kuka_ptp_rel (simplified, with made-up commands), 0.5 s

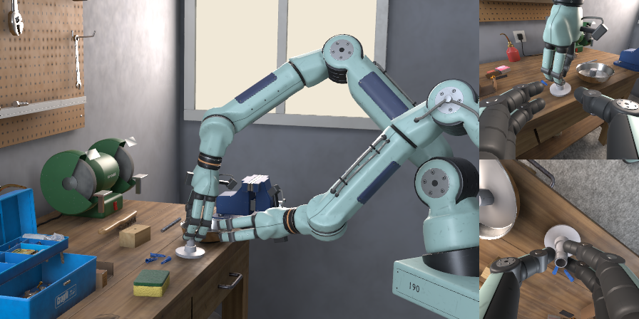R joints 69 25 34 96 -57 50 -105, 482 -684 66, 17 -16 -97, 24 96 -12, 10, tips 0 -17 176, 15 15 178, -15 16 178. L joints -79 77 -31 90 -6 -54 138, 439 -537 108, 30 -92 -26, -95 -31 1, 48, tips 0 36 176, 15 -34 178, -15 -35 178. Torso joints 516. Camera 1317 1010 573, -49 -86 -17, -87 50 2

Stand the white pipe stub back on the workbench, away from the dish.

R: PTP_REL {A1 -0.64, A2 -0.71, A3 0.48, A4 -2.45, A5 0.93, A6 3.36, A7 -2.69}
R: GRIP(0.0)
R: SET_thumb({thumb_x 0.0, thumb_y 3.2, thumb_z -1.7})
R: SET_index({index_x 0.0, index_y -3.6, index_z -1.6})
R: SET_middle({middle_x 0.0, middle_y -3.0, middle_z -1.6})
L: GRIP(48.3)
